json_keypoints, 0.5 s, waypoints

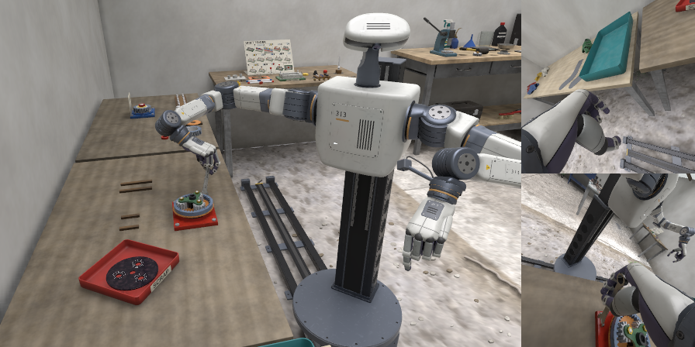R 271 -469 104, -6 13 -99, -36 92 15, 0, tips 16 45 122, 23 56 124, 6 54 123, -10 43 56, -22 41 51. L 497 273 163, 0 0 -100, -99 17 0, 32, tips 15 -14 124, 15 -79 126, 6 -43 74, -9 -40 66, -21 -39 60. Base. Camera 1263 345 705, -77 -47 -44, -52 86 -1
{"right": {"points": [278.4, -485.6, 223.0, 274.8, -478.6, 102.8, 267.6, -460.2, 105.8], "thumb": [15.7, 44.9, 121.8], "index": [23.0, 55.7, 124.2], "middle": [6.4, 54.0, 123.4], "ring": [-10.2, 43.1, 56.1], "little": [-21.9, 41.4, 51.1]}, "left": {"points": [497.7, 273.2, 282.7, 471.9, 277.5, 162.7, 523.0, 268.6, 162.7], "thumb": [14.6, -14.3, 124.4], "index": [15.0, -79.2, 125.6], "middle": [6.0, -43.2, 74.0], "ring": [-9.5, -40.2, 65.8], "little": [-21.1, -38.9, 59.8]}, "base": [0.0, 0.0, 0.000]}

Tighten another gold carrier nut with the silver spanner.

{"right": {"points": [274.9, -488.9, 217.8, 271.0, -483.7, 97.5, 263.6, -465.3, 100.2], "thumb": [15.2, 41.8, 123.9], "index": [24.1, 53.5, 125.2], "middle": [6.4, 50.9, 125.0], "ring": [-10.2, 40.1, 66.1], "little": [-20.9, 39.4, 60.1]}, "left": {"points": [497.4, 273.2, 283.0, 471.6, 277.5, 163.0, 522.9, 268.5, 162.9], "thumb": [14.8, -13.8, 124.9], "index": [15.0, -79.4, 125.7], "middle": [6.0, -43.3, 74.0], "ring": [-9.5, -40.4, 65.7], "little": [-20.9, -38.9, 59.9]}}
